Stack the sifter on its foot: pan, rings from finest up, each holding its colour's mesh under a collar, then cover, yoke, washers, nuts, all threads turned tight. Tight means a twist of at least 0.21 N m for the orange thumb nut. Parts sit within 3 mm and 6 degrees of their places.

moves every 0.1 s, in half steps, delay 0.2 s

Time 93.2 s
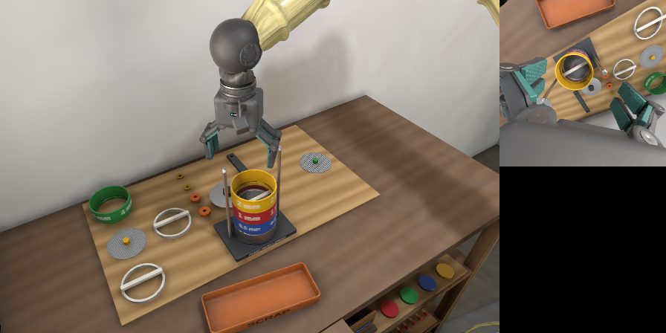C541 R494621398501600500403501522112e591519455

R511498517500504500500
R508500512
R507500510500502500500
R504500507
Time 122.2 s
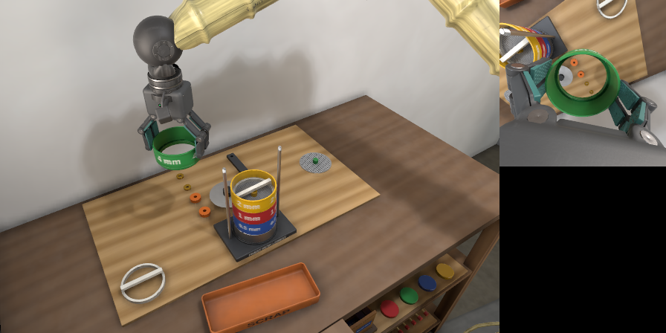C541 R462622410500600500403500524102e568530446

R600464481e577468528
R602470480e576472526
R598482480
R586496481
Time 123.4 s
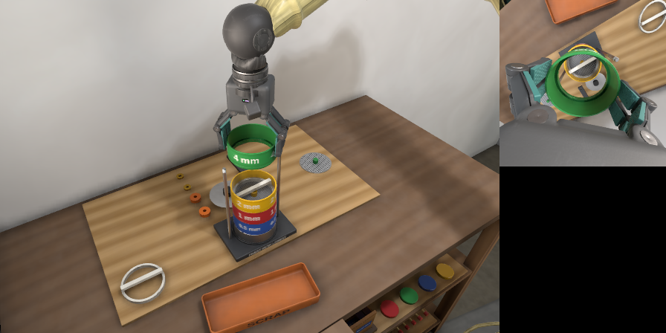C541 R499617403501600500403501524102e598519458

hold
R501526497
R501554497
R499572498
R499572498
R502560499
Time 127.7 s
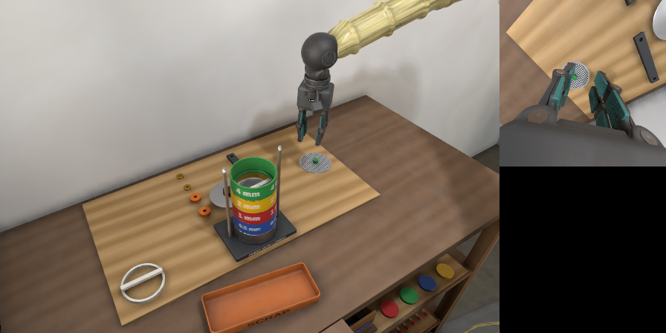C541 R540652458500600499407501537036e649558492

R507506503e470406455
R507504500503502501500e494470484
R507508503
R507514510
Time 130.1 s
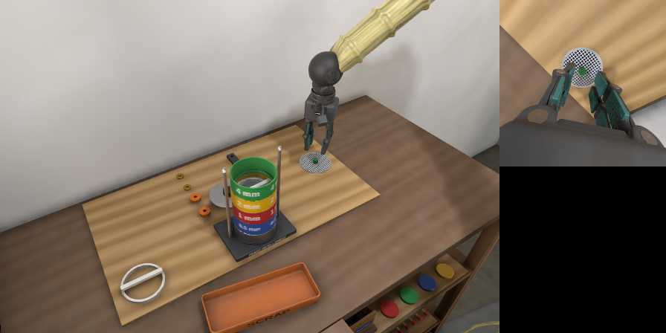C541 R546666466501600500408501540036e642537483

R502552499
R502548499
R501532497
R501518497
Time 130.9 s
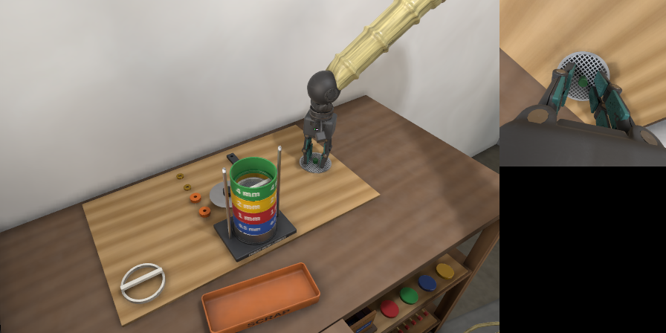C541 R546679466501600500408501540036e636543485

R499498498500500500464
hold
hold
hold
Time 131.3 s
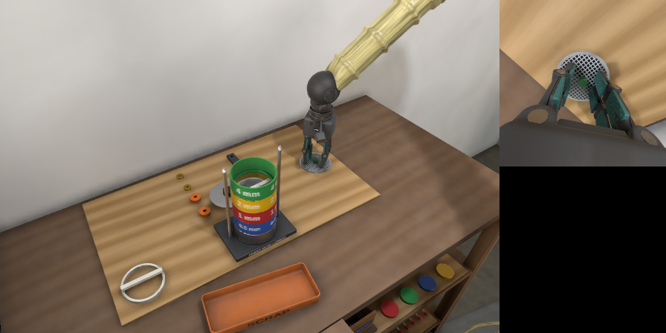C541 R546679466501600500408501540030e636544485

hold
hold
R502494499
R501470497
R497440492
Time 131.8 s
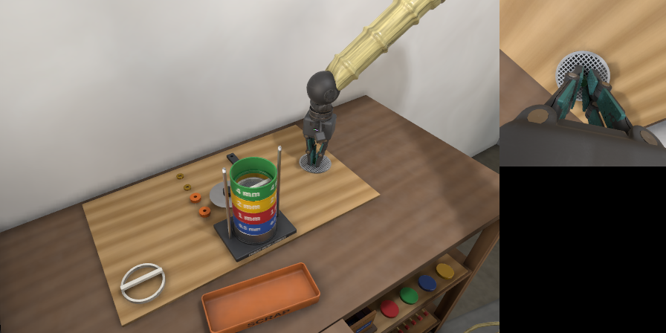C541 R546679466501600500408501540011e636544485

R488418482
R480410470
R472412459
R468416452
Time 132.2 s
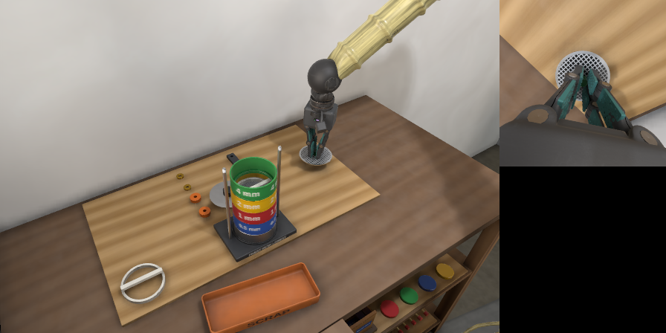C541 R545668464501600500408501540011e639538483

R464418447
R460420445
R459424443e472458469
R458428441
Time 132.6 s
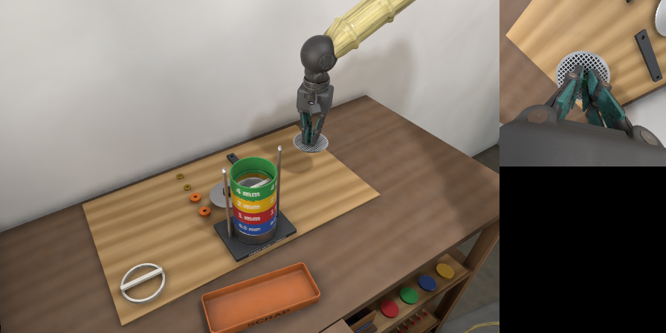C541 R538649455501600500408501540011e638529477

R456430438
R455430436
R455432436
R453436433
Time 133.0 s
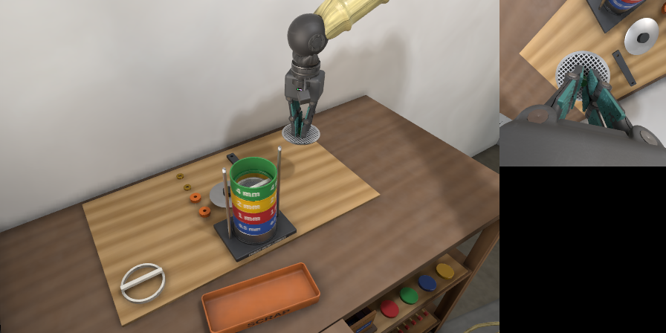C541 R529633442502600501408501540011e631520470

R451438431e458464456
R450442430e456464452
R449446428e453468455
R448452426e450470454
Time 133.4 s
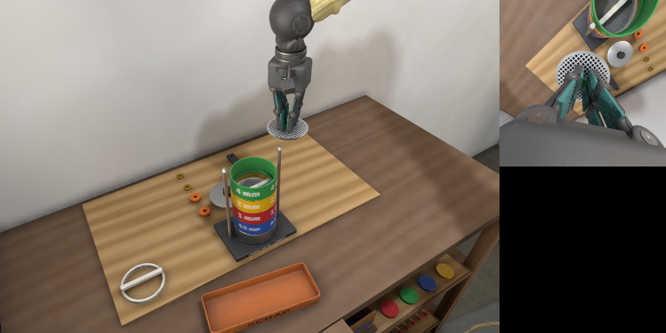C541 R518619428502600501408501540011e622512461

R446466423e443476451
R444482424e439482452
R453512438e441492463
R467540455e447502475
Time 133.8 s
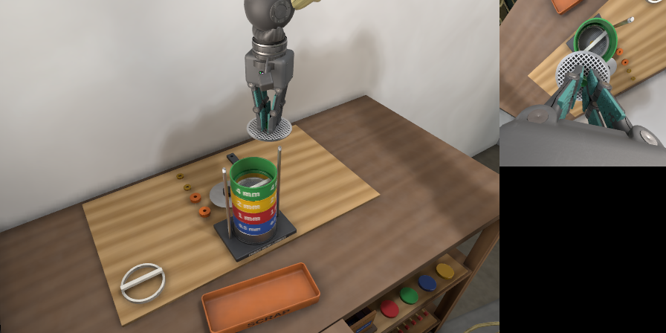C541 R507609412502600501408501540011e611505450

R483548478e464508490
R496538493
R502520499
R503508501
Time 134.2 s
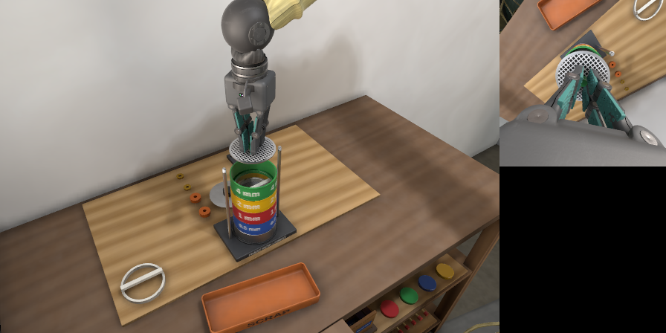C541 R499615402502600501408502540011e599505444

hold
hold
hold
hold
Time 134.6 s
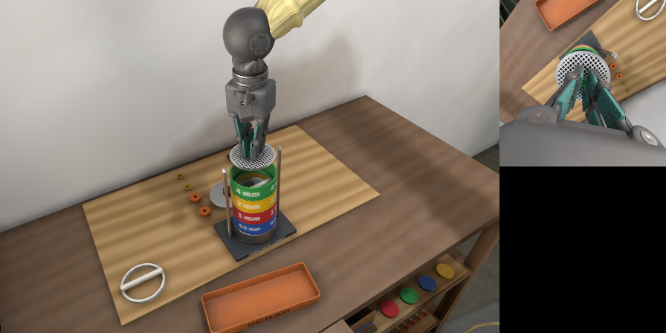C541 R499618402501600500408501540011e598506444

hold
hold
R501500502
hold
R500500500
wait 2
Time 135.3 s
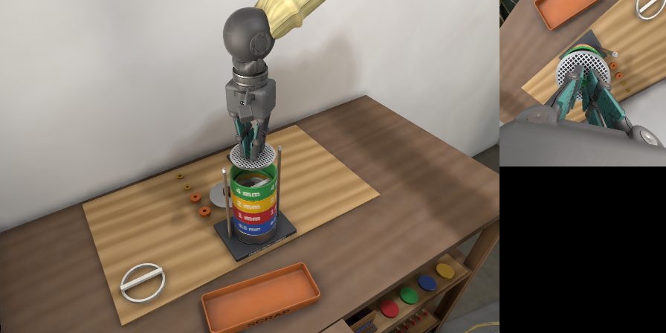C541 R500618402501600500408501540011e598506444

R500522500
R500544500
R497550499
R499540498
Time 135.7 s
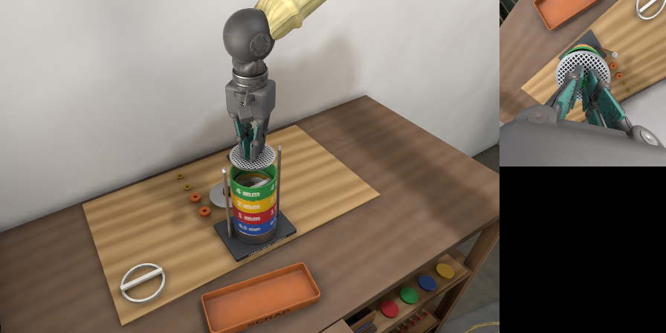C541 R500620402501600500408501540011e597506445

R502524499
R502514499e495500496
hold
R499502498
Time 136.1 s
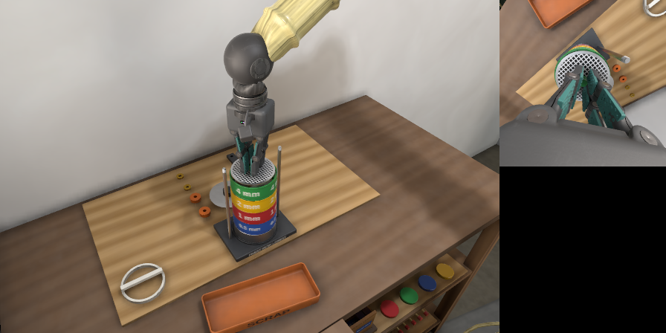C541 R499629402502600500408501540011e593509445

R500502500
hold
hold
R500502500
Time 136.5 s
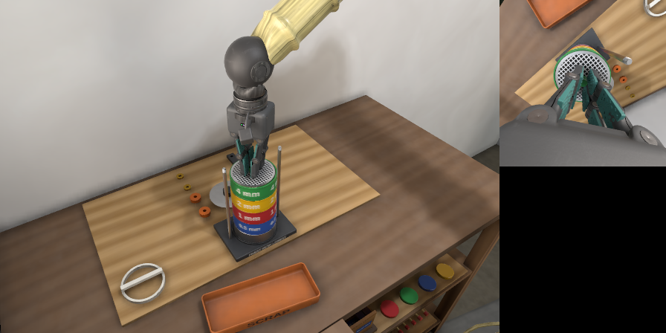C541 R499630402501600500408501540011e592509444

hold
R502504499
hold
hold
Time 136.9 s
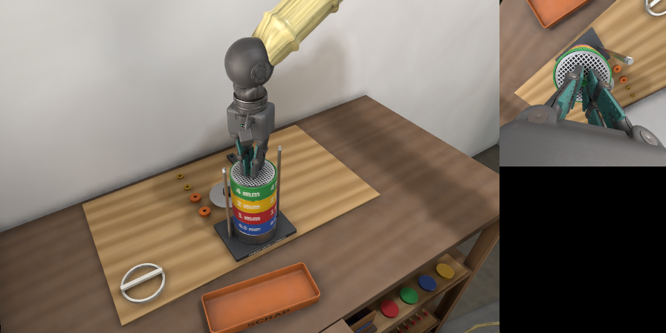C541 R499630402501600500408501540011e592509445

hold
R499514498
R500528500
R500534500
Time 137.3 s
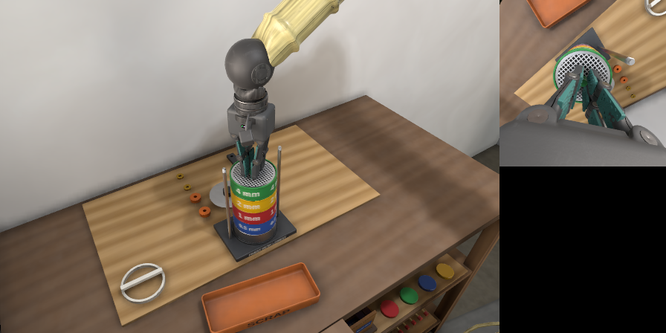C541 R500631402501600500408501540011e592509445

R500530500
R502520499
R502510499
hold
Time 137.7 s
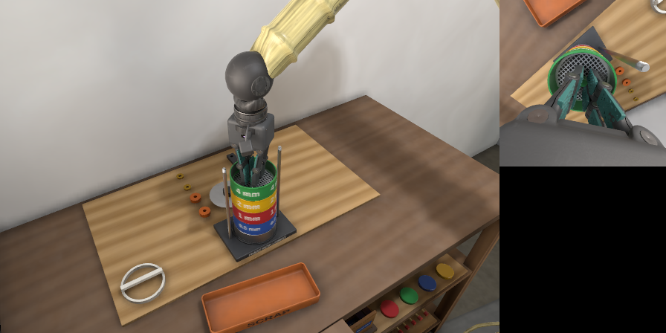C541 R499637403502600500408501540011e589511445

hold
R499502498500500500525
hold
hold
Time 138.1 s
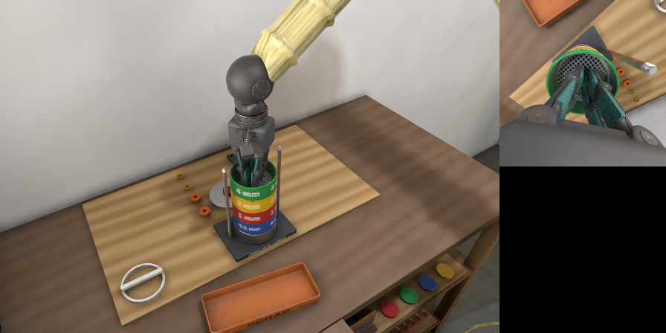C541 R500638403501600500408501540011e588512445

R502500499
R502500499
hold
R499482498
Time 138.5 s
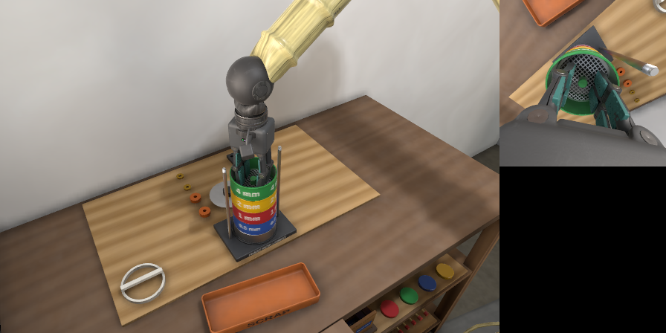C541 R500639402501600500408501540036e588512445

R499450498e524480496
R494422494500504500500e529472490
R482408488500512500500e525470480
R460418476500516500500
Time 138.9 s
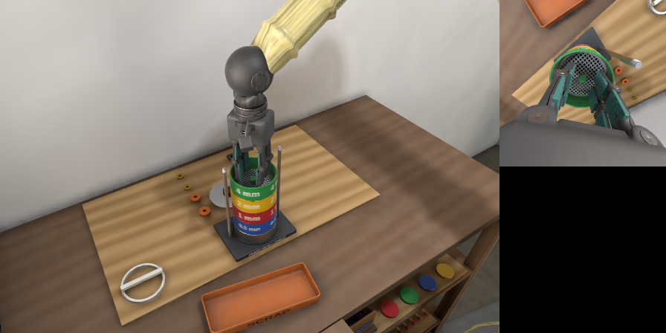C541 R499632402501600500409501541036e590510445

R434440460502518499500
R417470448502520499500
R408496442500520500500
R408514446500518500500e415514434
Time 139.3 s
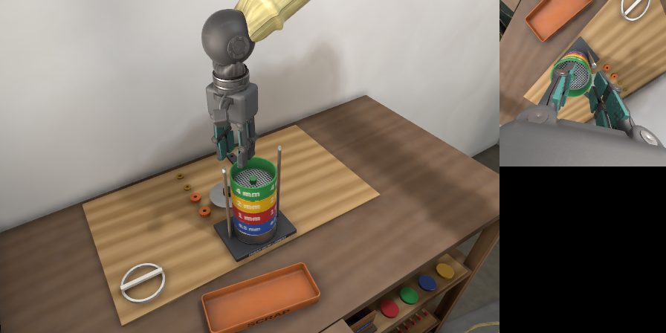C541 R489616396501600500414501552036e590505438

R409528448501518502500e413520431
R413538445499520503497e416530436
R415546446499520503500e419542444
R419554451499518503500e419552455
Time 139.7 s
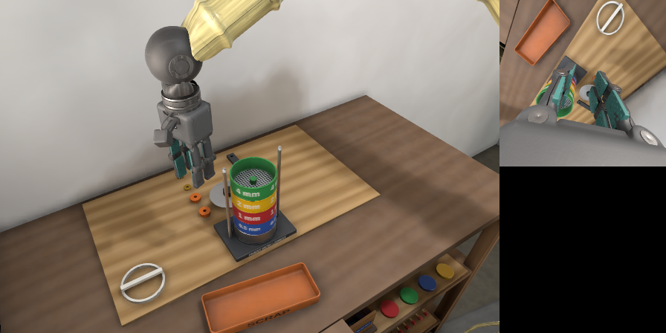C541 R469620385502600501423501563036e572508423

R423562453498518501500e420558460
R426570458501520502500e425564464
R432576459501520502500e430566460
R441584463499520503500e435574471
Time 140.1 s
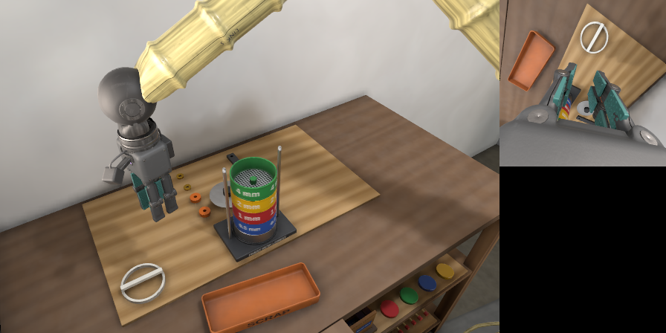C541 R452632374502600500433501574033e554519413

R451592470499520503500e441578484
R462596480499518503500
R478594488499514503500
R491582494501510502500
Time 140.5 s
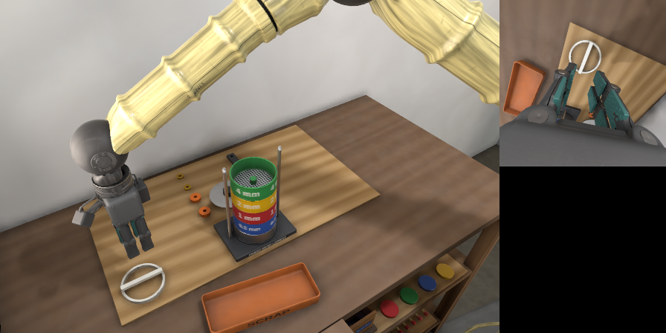C541 R440650367502600500444501583033e539535406

R499562498
R500538500
R500518500
R500504500
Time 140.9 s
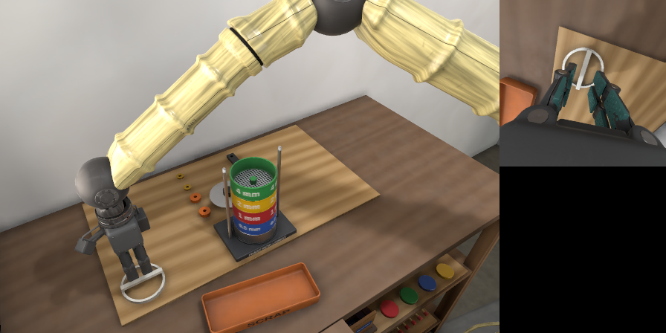C541 R437666366502600501449500586033e533545404

R500500500
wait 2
R500524500
R500546500e488522493
R500550500
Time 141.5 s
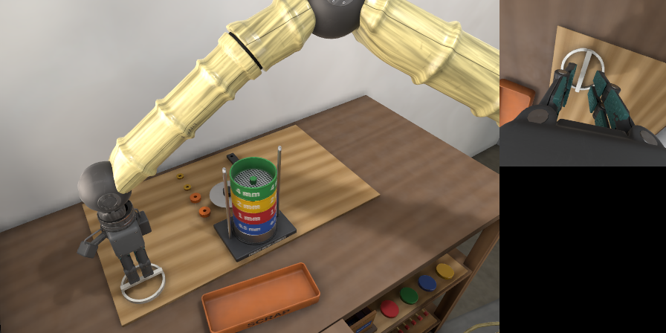C541 R437667366501600501449500586033e532546404

R500534500
R502518499
R502508499
R500504500
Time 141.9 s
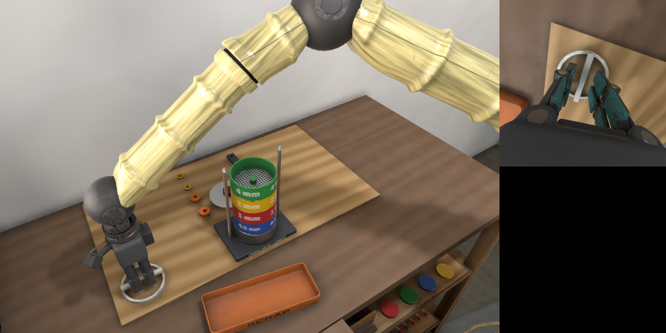C541 R437676366502600501449500586033e529551403

hold
R500500500500500500467
hold
hold
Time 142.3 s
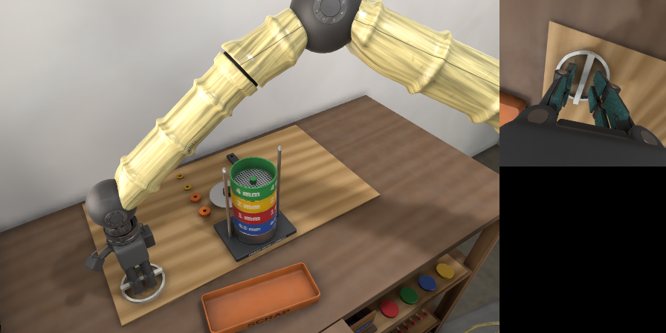C541 R437678366501600501449500586033e529552403

hold
R502494499
R502470499
R500440500
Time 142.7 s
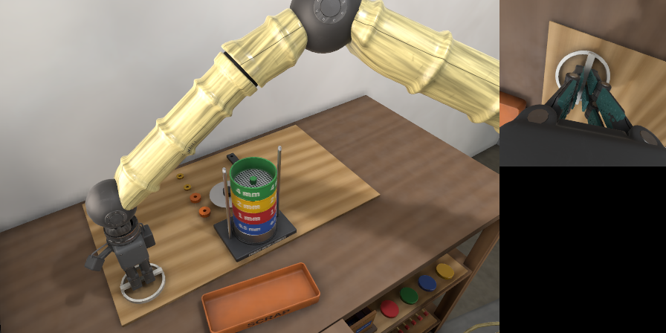C541 R437678366502600501449500586009e529552403

R500414500e524452503
R503402501e529446504
R511400505e534444511
R519402511500498500500e538442518
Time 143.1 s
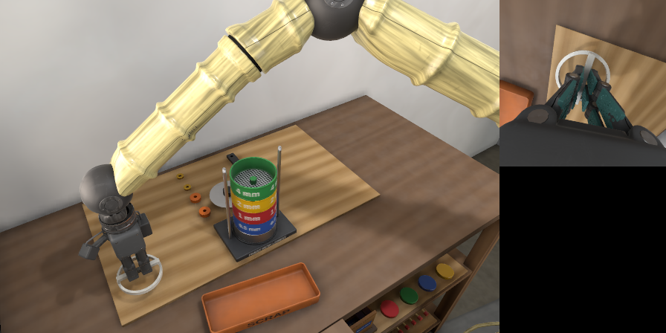C541 R437666366501600501449500586009e532546404

R532406519e546438525
R544412526499498498500e553438532
R553418532
R558424536
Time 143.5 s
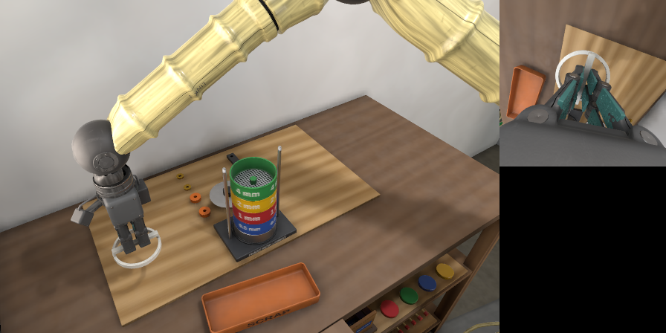C541 R441645368500600501449500586009e541532407

R563430537502498499500
R567434539
R570438542501498497500
R572442543e575456543
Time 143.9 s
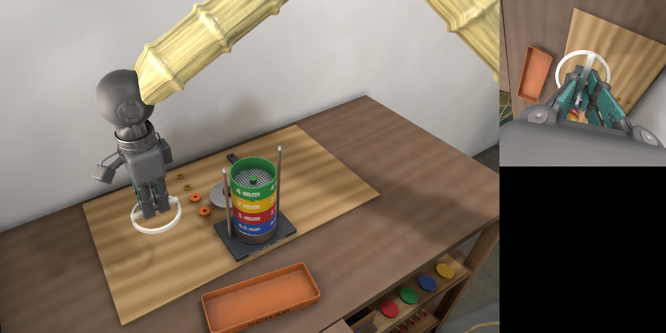C541 R454629375500600501447500585009e555519416

R575448543499498498500e578458541
R578452544
R580458547
R582464551501498497500
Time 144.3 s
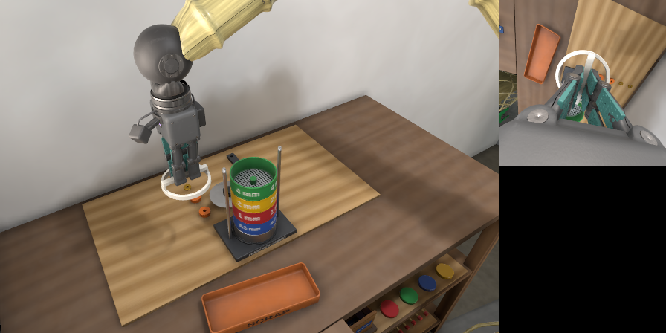C541 R469616385500600500446500584009e572509426

R583476552
R584488550e579486546
R571512541502498499500e562494538
R556532532e539504529
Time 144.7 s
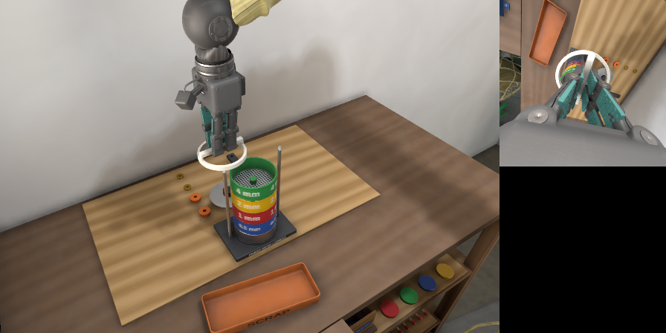C541 R487608395500600500445500584009e590504437

R529540519e514508517
R510534508e497508507
R503520501e491504501
R502508499e496502501
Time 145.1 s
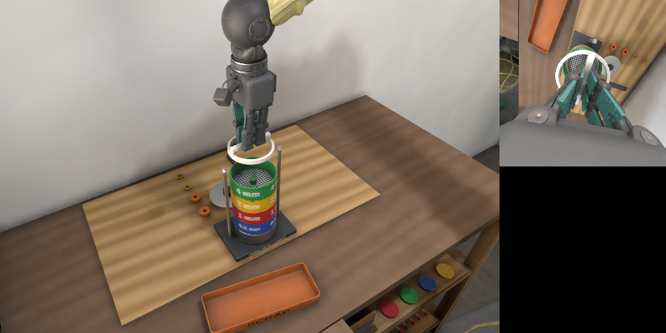C541 R499613402501600501444500583009e600504444

Re498500501
R500500500
hold
hold
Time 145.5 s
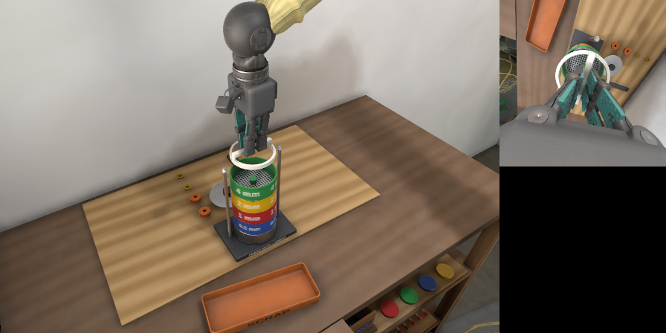C541 R500616402501600501445500583009e599505444

R501522497
R500544500
R498550501
R500542500
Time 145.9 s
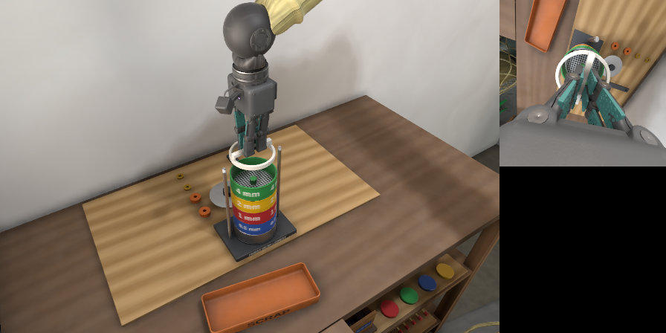C541 R500617402501600501445500583009e598505444

R502526499
R501514497e493502497
R501506497e497500495
R499504498e499500498
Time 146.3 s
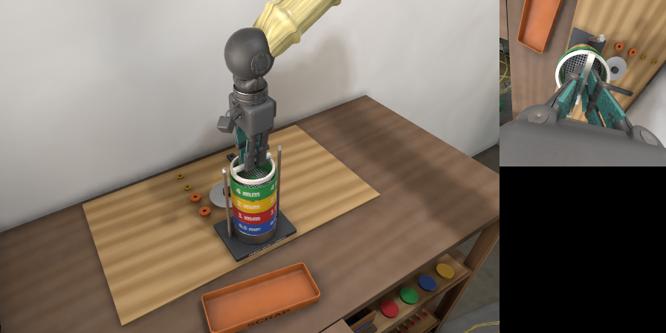C541 R499627403501600501444500583009e594508445

hold
R500500500
R500502500
hold
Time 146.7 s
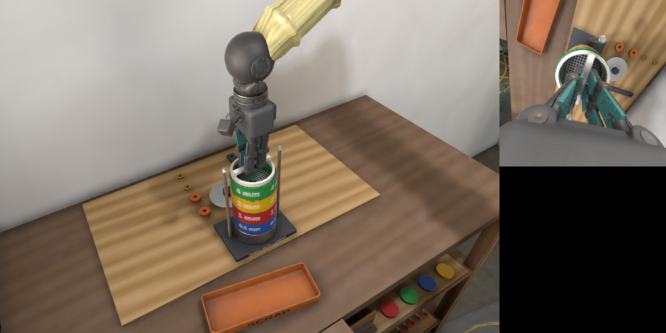C541 R499628402501600501444500583009e593508444

R502502499
R502504499
hold
hold
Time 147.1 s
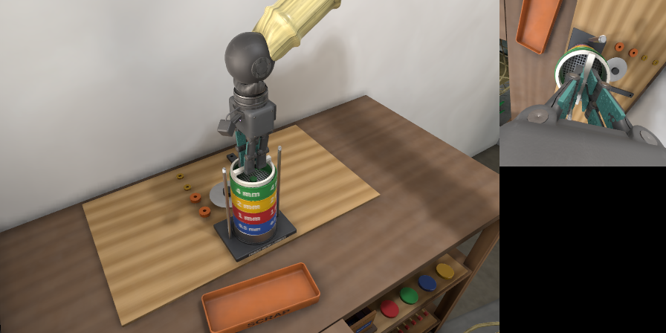C541 R499628402501600501444500583009e593508444

R500500500
R500496500
R501492497
R501490497
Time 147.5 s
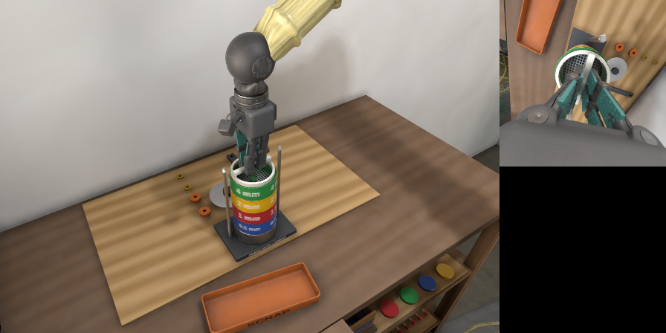C541 R499628403501600501445500583009e594508445

hold
R500498500
hold
hold
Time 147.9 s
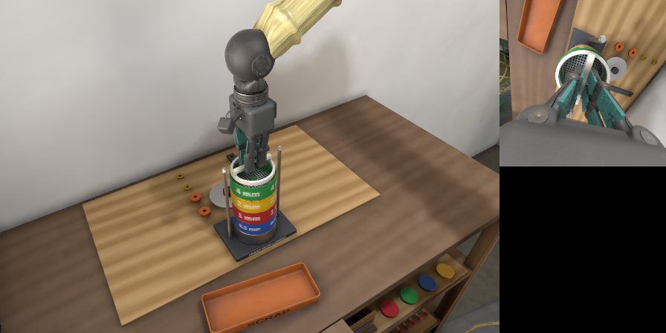C541 R500627402501600501444500583009e594508444

R502502499
R502504499
R500504500
hold
R499502498
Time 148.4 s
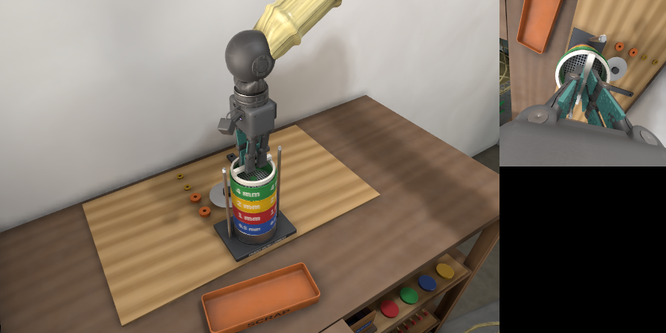C541 R500627402501600501444500583009e594508444

hold
hold
R502500499
R502502499
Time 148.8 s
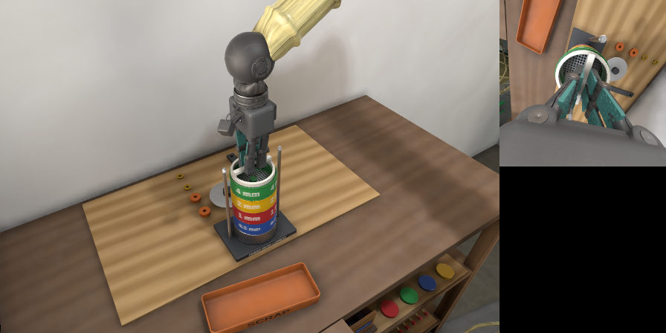C541 R499628402501600501444500583009e593508444

R500504500
R500504500
hold
hold
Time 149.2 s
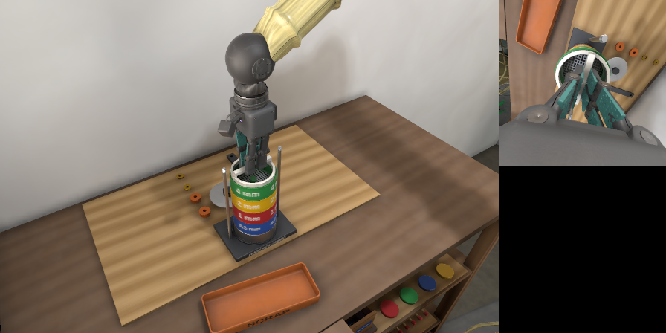C541 R500628402501600501444500583009e593508445

hold
R499520498
R502538499
R502536499e483508497
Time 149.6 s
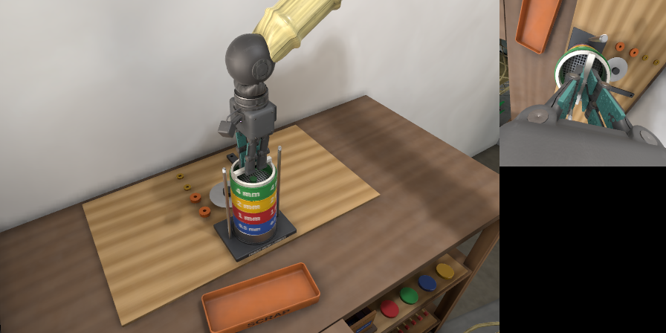C541 R500629402501600501444500583009e593508445

R500522500e489504495
R502508499e494502499
R502502499e498500501
hold
